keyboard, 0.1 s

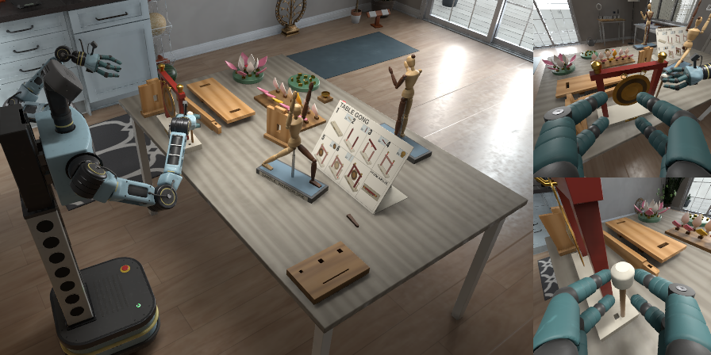R -320 1099 1793, 1 42 91, 100 0 -1, 24, tips 19 -19 131, 19 21 131, -19 19 131, -19 -18 130. L -641 935 1944, 91 37 16, 17 0 -98, 34, tips 18 25 131, 19 -25 131, -19 -25 131, -19 25 131. Base. Camera 1266, 1 62 79, 100 -1 0

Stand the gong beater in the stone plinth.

R> x15 thumb 0 2 0 index 0 -2 0 middle 0 -2 -1 ring 0 2 0
